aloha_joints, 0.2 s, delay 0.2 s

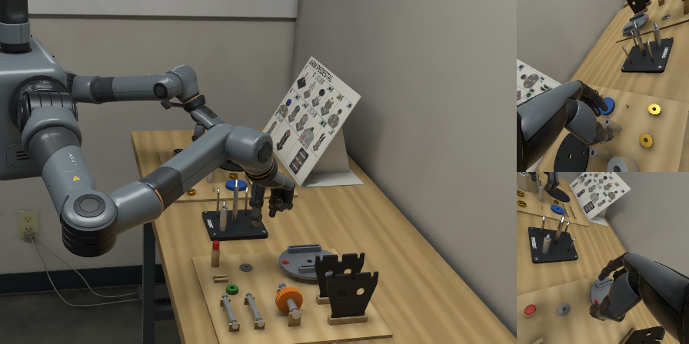R joints -6 69 9 125 74 -67 0, 498 -354 994, -1 0 -100, 89 47 -1, 32, tips 17 13 123, 26 79 125, 6 44 75, -13 40 67. L joints 32 51 -36 116 58 -67 7, 560 115 946, 0 0 -100, -68 74 0, 33, tips 16 -22 123, 26 -71 125, 6 -71 125, -13 -41 66. Torso joints 673. Base. Camera -205 -1661 1723, 42 82 -39, 90 -43 6
[0.558, 0.887, -0.625, 2.029, 1.010, -1.161, 0.118, 0.34, 0.016, -0.022, 0.123, 0.026, -0.071, 0.125, 0.006, -0.071, 0.125, -0.013, -0.041, 0.066, -0.104, 1.203, 0.157, 2.173, 1.295, -1.173, 0.008, 0.33, 0.017, 0.013, 0.123, 0.026, 0.079, 0.125, 0.006, 0.044, 0.075, -0.013, 0.040, 0.067, 0.673, 0.000, 0.000, 0.000]

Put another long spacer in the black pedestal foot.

[0.534, 0.871, -0.653, 2.006, 0.967, -1.121, 0.105, 0.19, 0.016, -0.028, 0.123, 0.024, -0.062, 0.125, 0.006, -0.063, 0.125, -0.013, -0.041, 0.066, -0.104, 1.203, 0.157, 2.173, 1.295, -1.173, 0.008, 0.33, 0.017, 0.013, 0.124, 0.027, 0.079, 0.125, 0.006, 0.044, 0.075, -0.013, 0.040, 0.067, 0.673, 0.000, 0.000, 0.000]
